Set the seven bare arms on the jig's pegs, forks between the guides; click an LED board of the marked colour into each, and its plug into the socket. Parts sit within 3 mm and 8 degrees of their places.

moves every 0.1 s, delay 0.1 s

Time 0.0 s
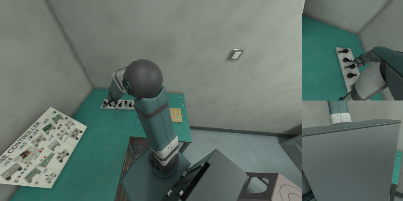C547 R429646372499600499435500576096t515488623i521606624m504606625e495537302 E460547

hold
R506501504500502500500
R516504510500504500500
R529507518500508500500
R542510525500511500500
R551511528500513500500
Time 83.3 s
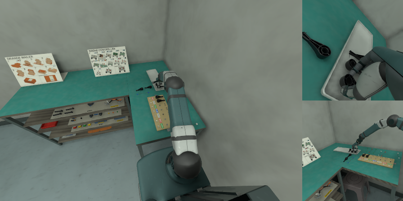C549 R518676455506600501484500599014t515526624i515566625m506544566e529585349 E486549

R500473468500502502500
R501482453499503502500
R501493444499503503500
R501499440499504503500
R501500439498504503500
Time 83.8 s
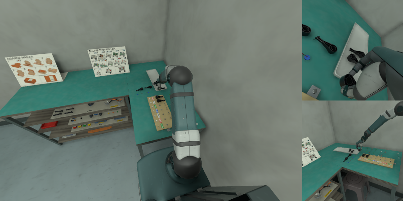C549 R518667431502600501489499599014t515526624i515566625m506544566e530560334 E486549

R502500439498504503500
R502501439498504503500
R503501441498504503500
R503502446498504503500
R502507461
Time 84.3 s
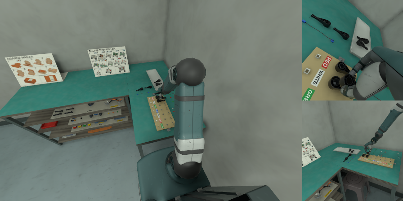C549 R520667403497600499496501600014t515526624i515566625m506544566e531547321 E486549

R501511478499501501500
R500509492t501506499
hold
R500500499499500500500
hold
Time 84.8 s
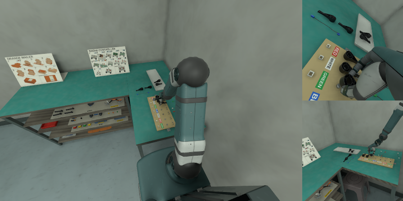C549 R520670394495600498498502600014t515526624i515566625m506544566e531545317 E486549

hold
R501507501
R500514500
R500515500
R499511500
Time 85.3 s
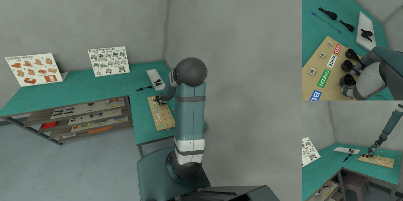C549 R520675394495600498498502600014t515526624i515566625m506544566e531547320 E486549

R499509500
R499508500
hold
R500502500
hold
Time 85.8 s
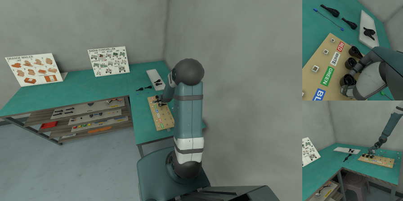C549 R520678394495600498498502600014t515526624i515566625m506544566e531549322 E486549

hold
Rt501504499i500497499
Rt500501500i500499500
Rt500499500i500501500
Rt500497500i500503500
Ri500503500
hold
Rm500500503
Ri500501500m500500505
Ri500501500m500500506
